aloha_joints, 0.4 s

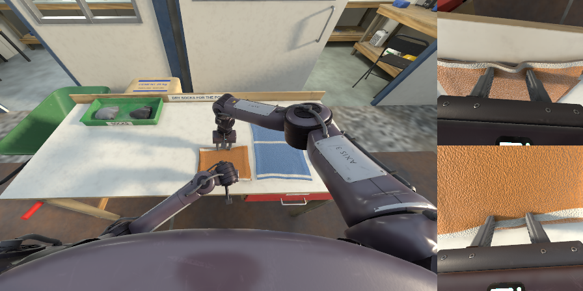R joints 80 1 -109 48 -69 4 138, 567 -27 842, 0 0 -100, -3 100 0, 50. L joints 11 13 -53 105 -14 -90 70, 400 -23 841, 34 1 -94, -3 100 0, 52. Torso joints 782. Base. Head 0 54. Camera 128 0 1482, 58 0 -81, 0 -100 0
[0.189, 0.226, -0.931, 1.841, -0.250, -1.570, 1.227, 0.47, 1.401, 0.014, -1.894, 0.844, -1.210, 0.077, 2.415, 0.46, 0.782, 0.000, 0.000, 0.000, -0.001, 0.949]

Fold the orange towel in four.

[0.191, 0.225, -0.930, 1.828, -0.249, -1.559, 1.226, 0.48, 1.396, 0.006, -1.898, 0.828, -1.208, 0.081, 2.409, 0.46, 0.781, 0.000, 0.000, 0.000, -0.001, 0.949]
